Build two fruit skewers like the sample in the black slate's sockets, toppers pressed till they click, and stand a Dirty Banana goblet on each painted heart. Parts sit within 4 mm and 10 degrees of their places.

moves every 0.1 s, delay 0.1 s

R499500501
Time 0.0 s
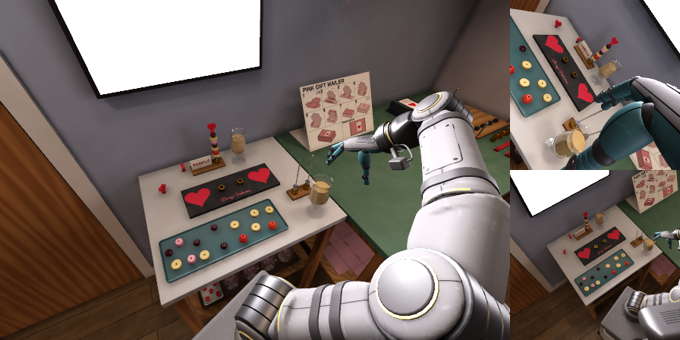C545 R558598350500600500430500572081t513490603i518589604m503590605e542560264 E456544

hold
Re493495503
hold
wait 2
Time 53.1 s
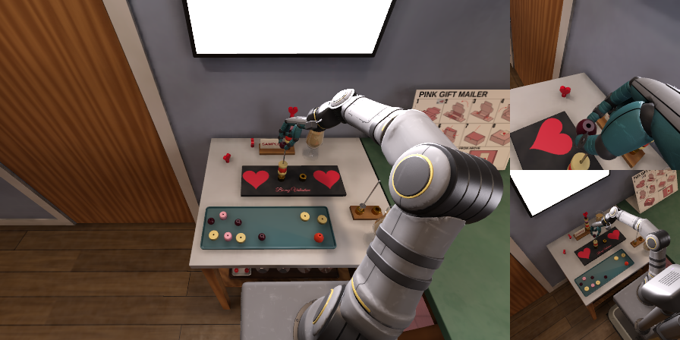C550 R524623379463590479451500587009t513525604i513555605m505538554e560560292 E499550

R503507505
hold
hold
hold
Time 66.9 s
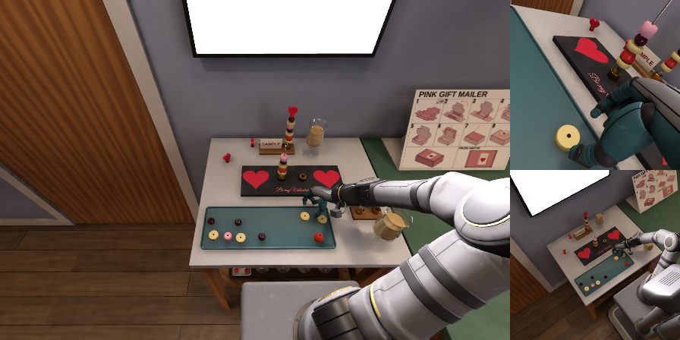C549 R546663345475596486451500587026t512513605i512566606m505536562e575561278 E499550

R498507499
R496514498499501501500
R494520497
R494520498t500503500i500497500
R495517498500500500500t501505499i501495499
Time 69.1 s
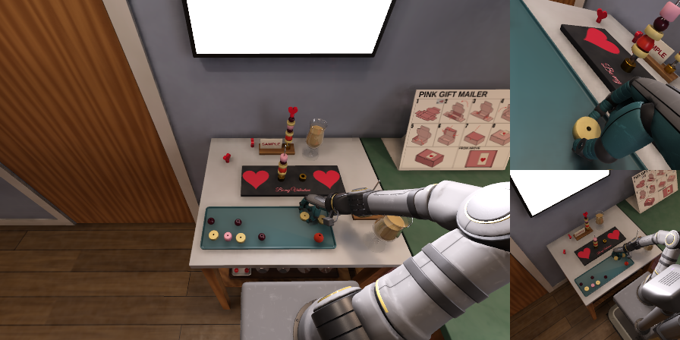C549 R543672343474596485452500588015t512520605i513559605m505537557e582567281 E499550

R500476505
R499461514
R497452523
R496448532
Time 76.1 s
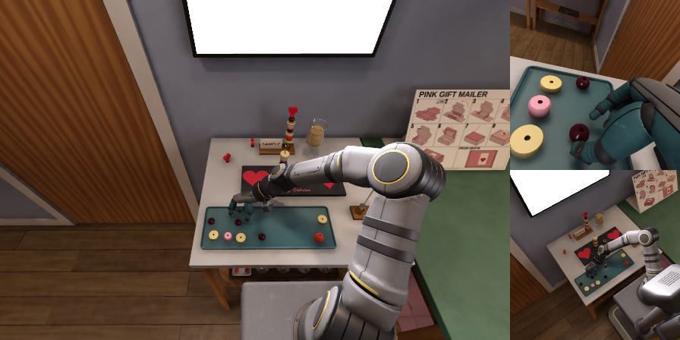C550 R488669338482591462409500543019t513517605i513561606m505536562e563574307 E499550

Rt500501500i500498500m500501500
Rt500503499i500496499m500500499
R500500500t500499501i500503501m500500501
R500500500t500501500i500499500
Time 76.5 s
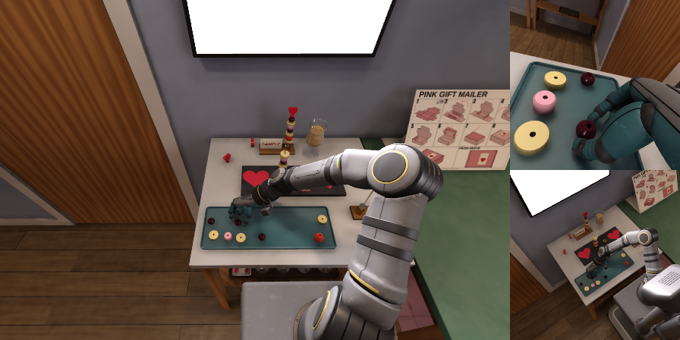C550 R488672337482591462410500543013t513521604i513556605m505537561e563576309 E499550

Rt500503500i500497500
Rt500505500i500496500
Rt500505500i500496500
Rt500502500i500498500
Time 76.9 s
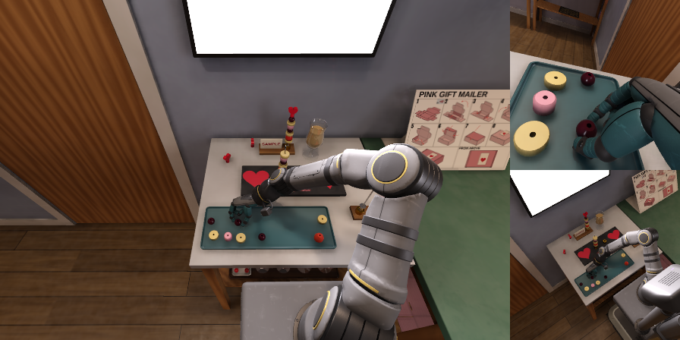C550 R488672337482591462410500543011t513522605i513556605m505536562e563576309 E499550

Rt501506498i501494498m500500498
Rt500506498m500500497
Rt500508498i501492498
Rm500500497
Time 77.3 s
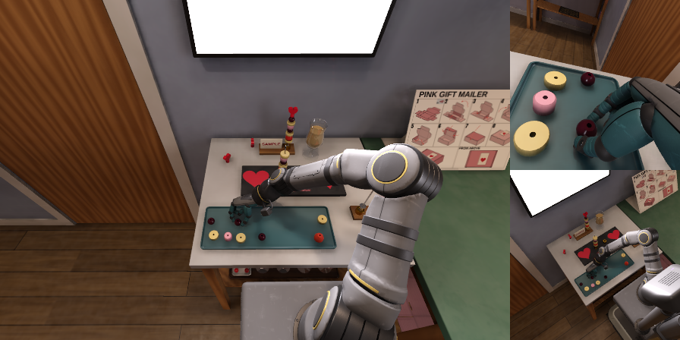C550 R488672337482591462410500543010t513523604i513555605m506536560e563576309 E499550

Rm500500497
hold
hold
R502487501t502508498m500500498
R504475504500501500500
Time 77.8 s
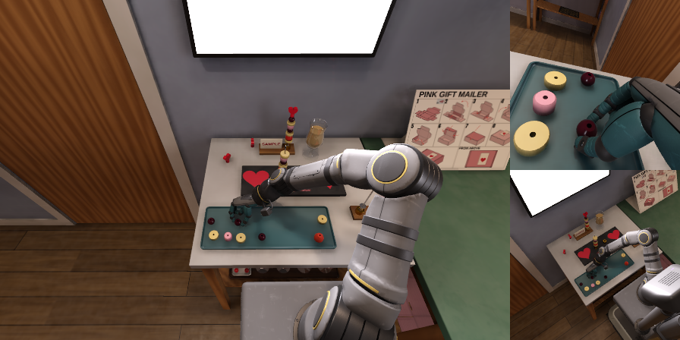C550 R488672337482591462410500543010t512523604i513554605m506536557e563576309 E499550

R509465509500504500500
R514462515500508500500
R521459524500512500500m500501499
R527457530500514500500
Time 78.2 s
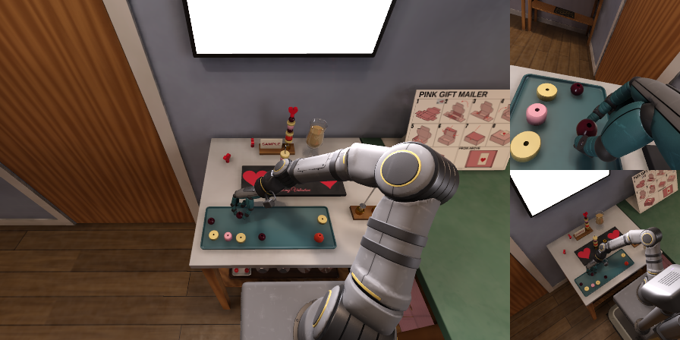C550 R490662340480591463411500546010t513523604i513555605m506536555e563570303 E499550

R531455535499516500500
R533455536499517500500
R534455537500518500500
R534456537500518500500
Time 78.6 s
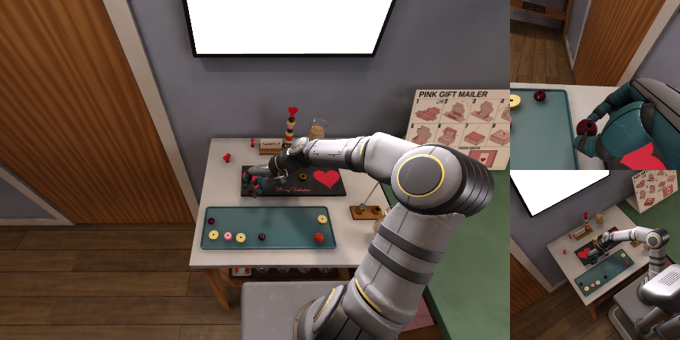C550 R498648350475591466420500560010t513524604i513555605m506537554e563562294 E499550

R535459539500518500500
R536461540500517500500
R538464542500516500500
R538467542500515500500
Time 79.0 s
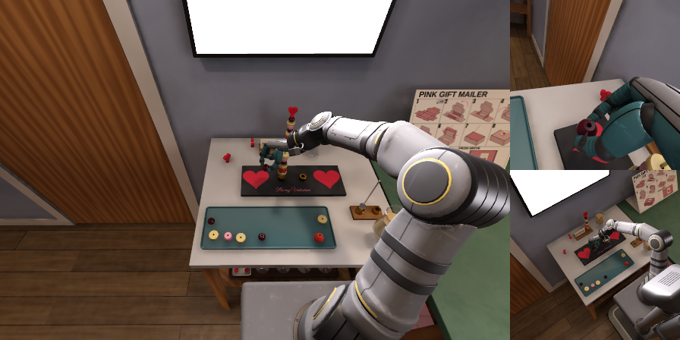C549 R512632365467591473437500577010t513524604i513555605m506537554e561559289 E499550

R534474539500514500500
R529483533500512500500
R520495522500508500500
R512506513
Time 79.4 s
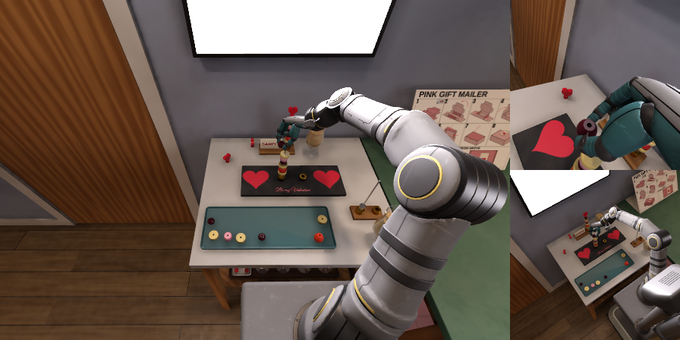C550 R523622379463591479450500587010t513524604i513555605m506537554e562561292 E499550

R505508505501502500500
hold
hold
hold
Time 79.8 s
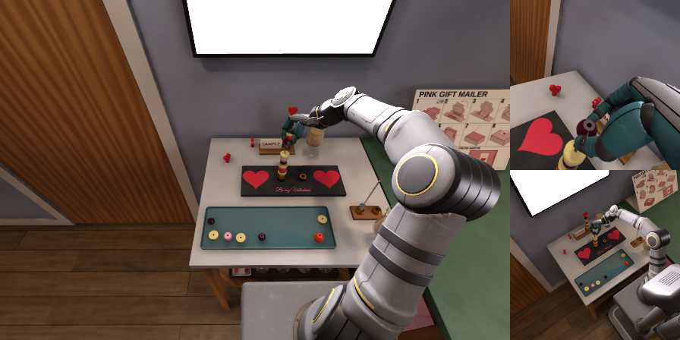C550 R526624382462591481454500589010t513524604i513555605m506537554e563562294 E499550

hold
R500501500
R500502500
R500504500
R500506500
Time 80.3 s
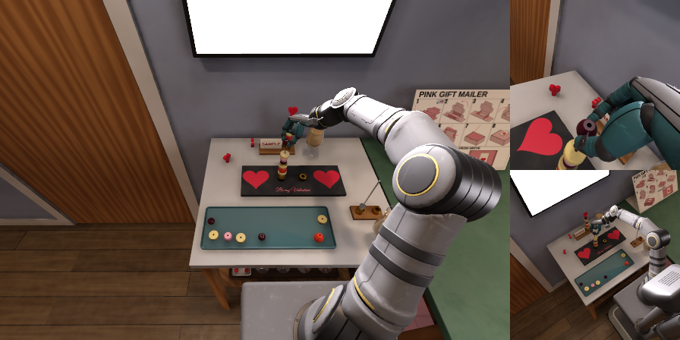C550 R526624382462591481454500589010t513524604i513555605m506537554e563562294 E499550

R500508500
R500510500
R501512500
R501514500
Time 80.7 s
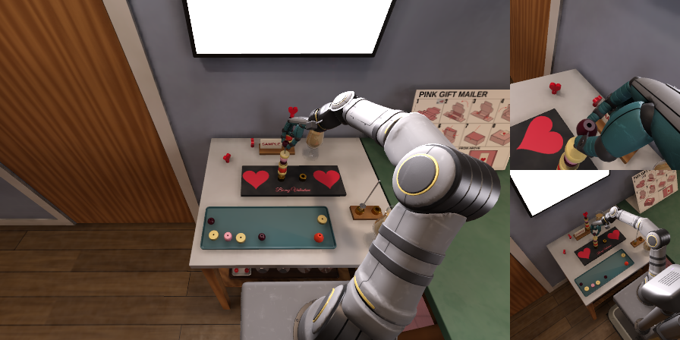C550 R526626382462591481454500589010t513524604i513555605m506537554e563563294 E499550

R501515500
R500515500t501505499i501495499
R500512500t500502500i500498500
R500508500t500499500i500501500
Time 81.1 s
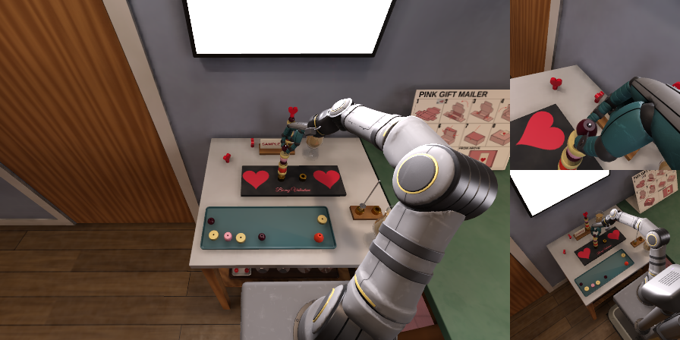C550 R526632382462591481454500589010t513523604i513555605m506537554e565564296 E499550

Rt500499500i500501500
Rt500498500i500502500
Rt500498500i500502500
Rt500496500i500504500
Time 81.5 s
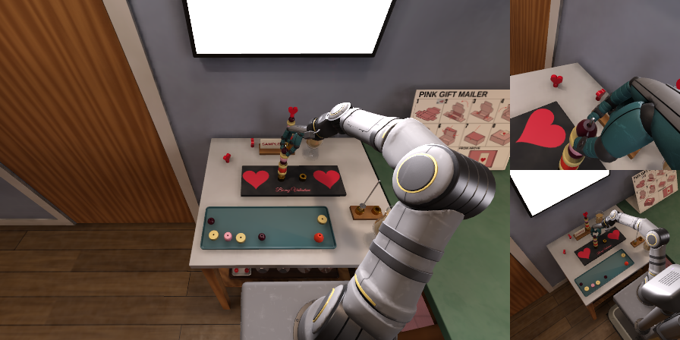C550 R526634382462591481454500589013t513522604i513557606m506537554e565565296 E499550

Rm500499502
Rm500500505
R502500501
R512499505499500500500m500500505
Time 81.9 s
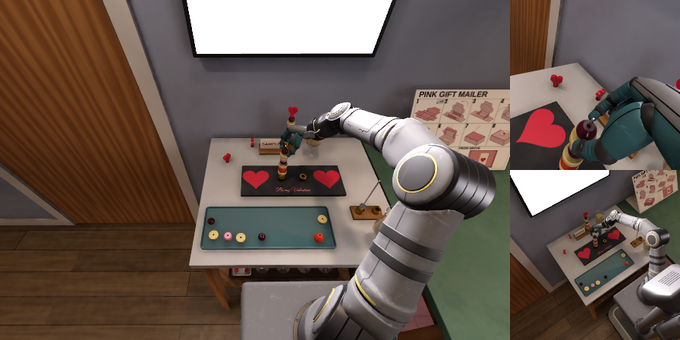C550 R526634382462591481454500589018t513518604i513560606m506537556e565565296 E499550

R525499508m500500504
R542503506498500503500
R554509499497499505500t500503500i500497500
R561514491497499507500t500504499i500495499
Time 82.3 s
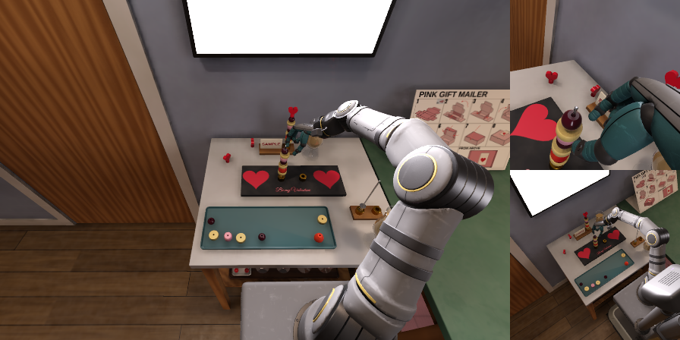C550 R533634384462590480454500589018t513518604i513561606m506537562e567567297 E499550

R563517485496498507500t500502500i500497500
R562519481496498508500t500503499i500497499
R561520478495498508500t501506499i501494499m500500498
R560521476495498508500t500500501i500501500m499500500
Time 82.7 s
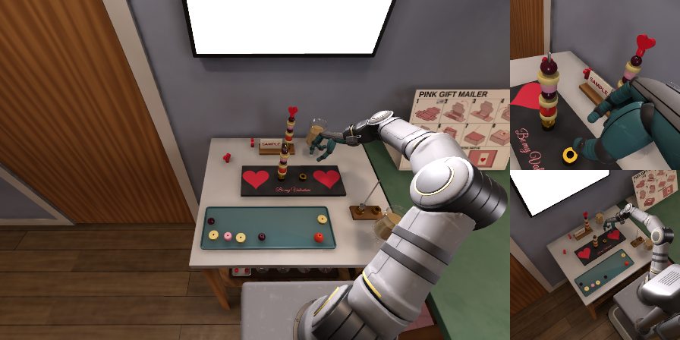C550 R554639380455586475452500588014t513521604i513557605m506537562e577574297 E499550

R559520473495498508500t500499501
R557520470496498508500m500500501
R555520467496498507500
R553520465496498507500
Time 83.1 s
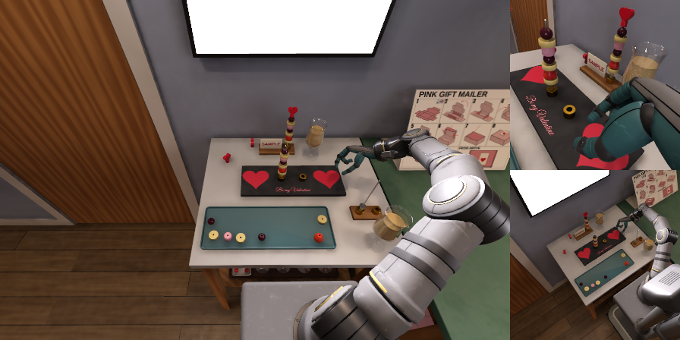C550 R575646371447579470450500587013t513522605i513557605m505537562e587583296 E499550

R550520463496498507500
R541520464496498506500
R529520468496499505500
R513520475497499503500
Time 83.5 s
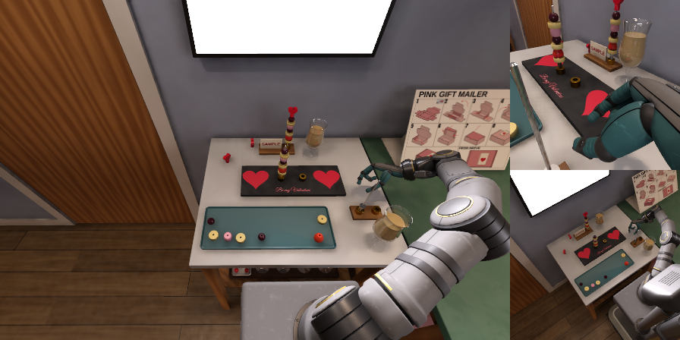C550 R592653358442573465448500586013t513521605i513558605m505537562e594593293 E499550

R500518483
R495512491
hold
R499501499
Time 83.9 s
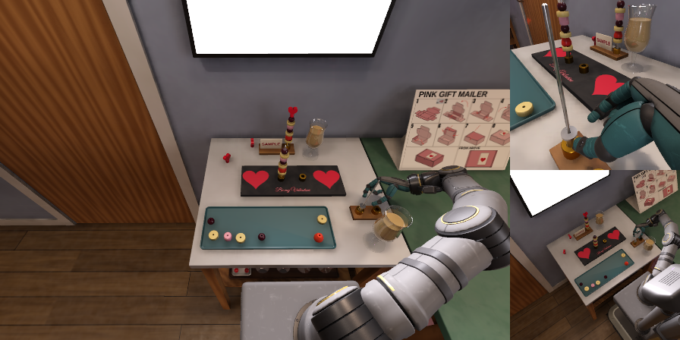C550 R595659351440571463448500585013t513521605i513558605m505537562e596595291 E499550

hold
hold
R496505498
R492510496
R490513495
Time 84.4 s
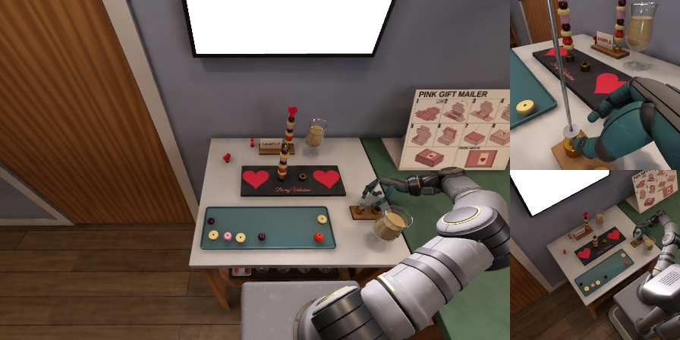C550 R594660351440571463448500585013t513521605i513558605m505537562e596595290 E499550

R490512494t500504500i500498500
R491510495t500505500i500496500
R493507496500500501500
R496504498t500501500i500499500
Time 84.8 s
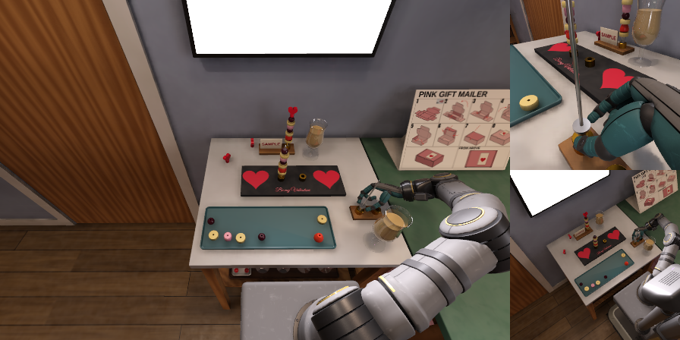C550 R591664349440571463448500585010t513524605i513556605m505537562e596594289 E499550

R498502499t500505499i500496499m500500499
Rt500501500i500498500m500500501
Rt500503499m500499500
Rt500504499i500497499m500500498
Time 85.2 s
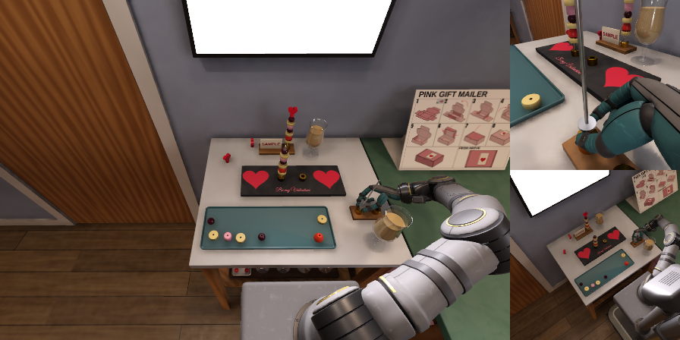C550 R590665348439570463448500585005t513528604i513553605m506537562e597594289 E499550

Rt500504500i500497500m499500500
Ri500496500m500500501
Rt500501500i500499500m500500501
Rt500503499i500497499m500500498
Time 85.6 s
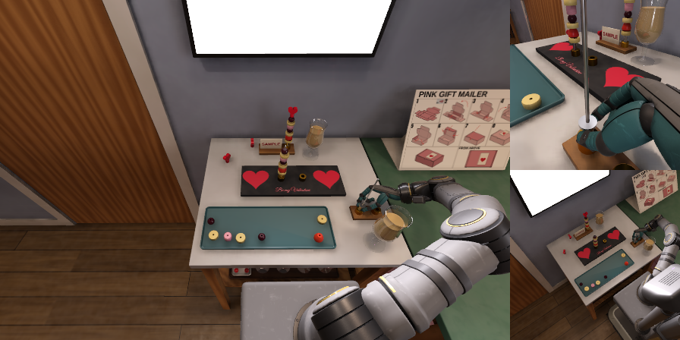C550 R590665348439570463448500585002t513529605i513551605m505537562e597594289 E499550

Rt500503498
Rt500506498i501494498m500500497
Ri501494499m500500497
hold
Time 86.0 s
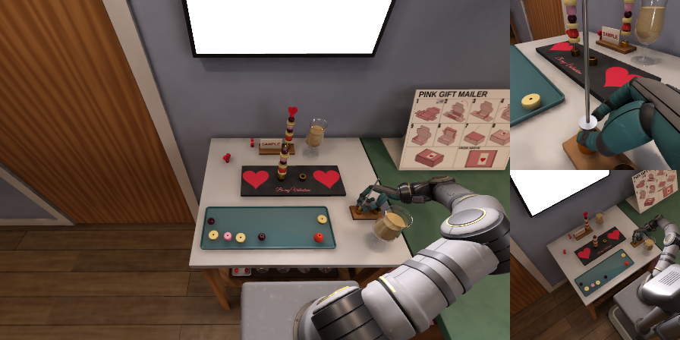C550 R590665348439570463448500585002t513530604i513551605m505537560e597594289 E499550

Rm500500497
hold
hold
R500497501
